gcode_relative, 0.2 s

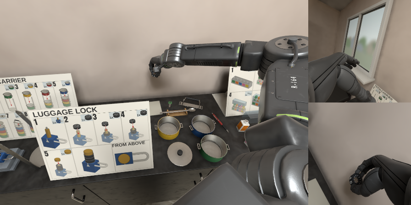R 612 -353 240, 24 -1 -97, 97 -3 24, 25, tips 13 20 104, 20 58 105, 5 58 105, -8 35 48, -18 35 43. L 339 359 638, 80 -39 -46, -57 -75 -34, 81, tips 13 10 103, 18 -89 104, 3 -89 105, -11 -90 102, -24 -88 86. Base. Head -32 46. Camera 121 -42 635, 59 -37 -72, -53 -85 0

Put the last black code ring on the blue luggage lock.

T1 G91 G1 X-2.0 Y12.2 Z39.2 A-0.6 B-12.1 C-0.1 S10.5
